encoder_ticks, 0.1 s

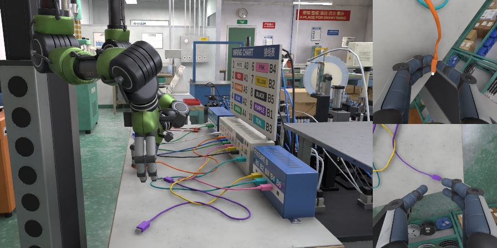R joints 37 -11 104 31 -114 52, 332 -347 132, 7 -5 -100, 11 -99 6, 28, tips 0 -23 145, 12 21 146, -12 22 147. L joints -22 -8 66 72 -93 56, 209 -32 32, -34 -49 -80, -46 -66 60, 5, tips 0 10 144, 12 -12 146, -12 -12 146. Torso joints 816. Base. Camera 497 -982 383, -13 97 -22, 99 13 0
2470,1917,3230,2395,748,2643,28,0,-23,145,12,21,146,-12,22,147,1795,1956,2803,2867,986,2689,5,0,10,144,12,-12,146,-12,-12,146,816,0,0,2048

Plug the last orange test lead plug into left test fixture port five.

2470,1918,3229,2395,748,2644,28,0,-23,145,12,21,146,-12,23,147,1842,1919,2710,3102,1052,2580,0,0,-15,130,12,10,135,-12,9,135,816,0,0,2048
